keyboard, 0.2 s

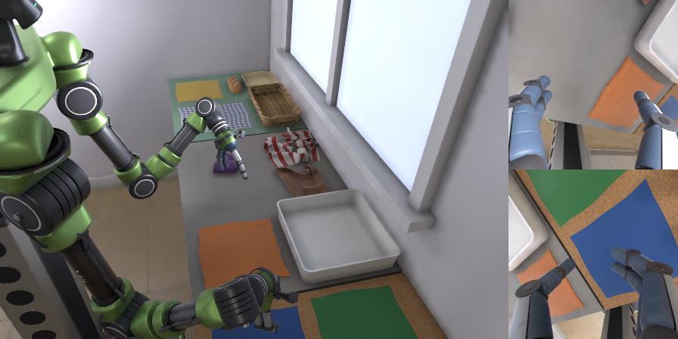R 44 822 535, 28 94 19, -26 27 -93, 53, tips 0 -35 145, 12 35 146, -12 34 146. L -79 822 1095, 20 96 -19, 59 -27 -76, 122, tips 0 70 146, 12 -69 147, -12 -69 147. Base. Camera 975, 0 60 80, 100 1 0

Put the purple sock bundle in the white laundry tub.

L> a7 f8 w38 i1 q11 j2 z4 thumb 0 4 0 index 0 -4 0 middle 0 -4 0
